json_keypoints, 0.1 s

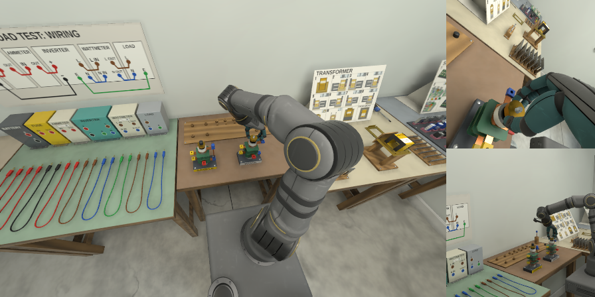R 407 -54 148, 1 1 -100, -28 -96 -1, 23, tips 15 22 104, 20 57 105, 5 58 105. Base. Head -10 52. Camera 14 145 613, 61 -11 -79, -17 -99 0
{"arm": {"points": [406.4, -54.6, 268.1, 413.4, -33.1, 148.3, 401.5, -74.2, 147.8], "thumb": [15.2, 22.1, 104.1], "index": [20.3, 57.2, 104.9], "middle": [4.9, 57.8, 104.8]}, "base": [0.0, 0.0, 0.000], "head": [-0.173, 0.909]}

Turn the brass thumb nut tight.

{"arm": {"points": [407.3, -54.4, 267.6, 414.5, -42.3, 147.6, 400.0, -66.7, 147.7], "thumb": [14.7, 36.3, 100.2], "index": [19.1, 48.6, 102.8], "middle": [4.9, 48.7, 101.7]}, "base": [0.2, 0.1, 0.000]}
